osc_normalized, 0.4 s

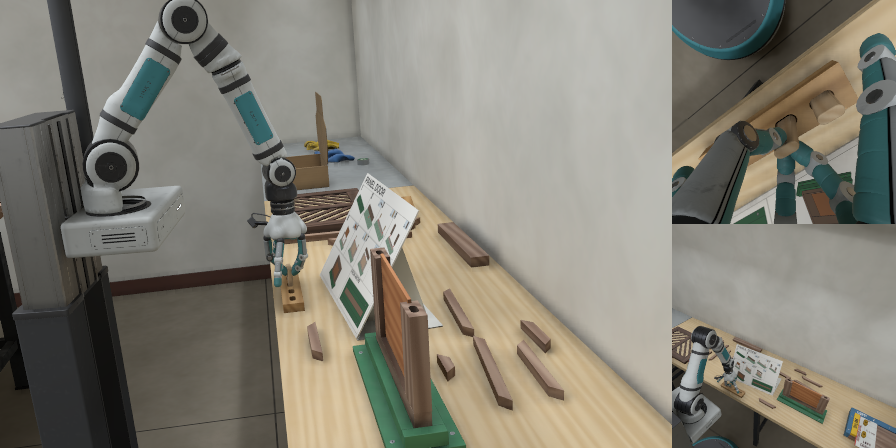R 426 103 63, 0 -1 -100, 99 10 0, 7, tips 0 -10 145, 98 -32 141, 7 11 145, -5 11 146, -99 -32 140. Base. Camera 568 -1571 644, -1 96 -27, 100 -1 -8

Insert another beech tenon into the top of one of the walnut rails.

[0.103, -0.114, 0.250, 0.028, -0.136, -0.026, 0.62, 0.000, 0.000, 0.000, -0.014, 0.004, 0.010, 0.007, -0.001, 0.004, -0.007, -0.001, 0.000, 0.045, 0.013, 0.026, 0.000, 0.000, 0.000]
